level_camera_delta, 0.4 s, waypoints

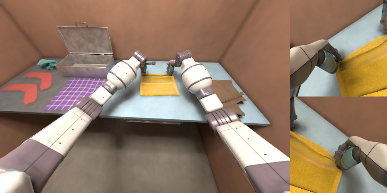R 230 535 751, 0 100 5, -4 -5 100, 0, tips 24 51 151, 38 67 154, 7 66 153. L -15 536 745, 0 100 5, 1 5 -100, 0, tips 25 -52 151, 34 -71 154, 6 -68 153. Base. Head 3 49. Camera 1406, 0 75 66, 100 0 0

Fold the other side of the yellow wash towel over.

R501499498500500500500t502533484i491478490m500491496 L501500498499500500500t501469485i495524489m501510495 B500500500
